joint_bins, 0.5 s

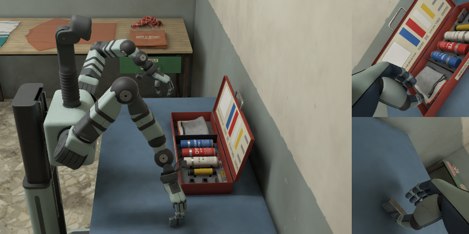R joints 145 -5 3 124 32 -7 64, 444 -305 68, -1 0 -100, 40 -92 -1, 36, tips 12 15 104, 18 64 105, 3 64 105, -11 65 102. L joints 161 74 55 129 74 -6 -44, 425 299 225, 9 -2 -100, -98 17 -9, 23, tips 13 -21 104, 18 -57 105, 3 -57 105, -11 -57 103. Torso joints 660. Base. Camera 316 -1406 1132, 8 85 -52, 100 -8 3

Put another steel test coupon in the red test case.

110 129 126 124 128 141 135 115 128 128 128 128 128 128 128 128 128 128 128 128 128 128 128 128 128 128 128 73 128 128 128 128 128 128 128 128 128 128 128 128 128 128 128 128
